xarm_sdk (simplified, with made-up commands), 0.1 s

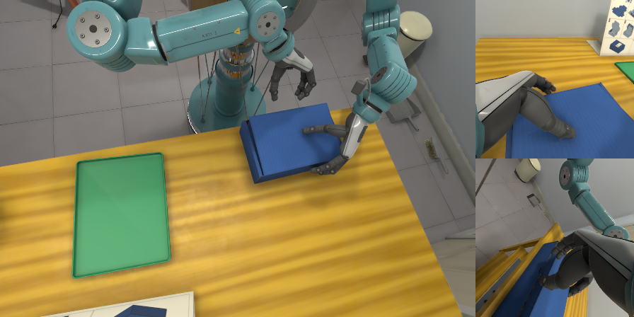R 383 5 944, 35 -3 -94, 0 100 -4, 53, tips 15 13 124, 21 80 125, 4 80 125. L 533 37 905, -19 -68 -71, -96 -2 27, 88, tips 16 5 124, 21 -98 125, 4 -98 125. Base. Camera 676 -268 1449, -28 19 -94, 25 96 12
right.set_servo_cartesian([382.8, 4.8, 943.6, -177.8, 20.5, -179.1])
right.set_gripper_position(466)
right.move_thumb(14.6, 12.5, 124.2)
right.move_index(20.9, 80.4, 125.4)
right.move_middle(4.0, 79.9, 125.1)
left.set_servo_cartesian([532.8, 37.2, 904.8, 159.2, -40.3, -75.1])
left.set_gripper_position(783)
left.move_thumb(16.0, 5.2, 124.1)
left.move_index(20.8, -98.3, 125.5)
left.move_middle(4.2, -98.2, 124.9)
base.move(0.0, 0.0, 0.0)

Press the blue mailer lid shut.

right.set_servo_cartesian([385.9, -16.2, 956.0, -179.6, 16.9, -189.7])
right.move_thumb(14.3, 12.1, 124.2)
right.move_index(20.8, 80.7, 125.4)
left.set_servo_cartesian([530.6, 37.3, 898.5, 166.0, -41.1, -79.8])
left.set_gripper_position(768)
left.move_thumb(10.5, 3.5, 123.9)
left.move_index(20.6, -98.9, 125.6)
left.move_middle(4.1, -98.4, 124.9)
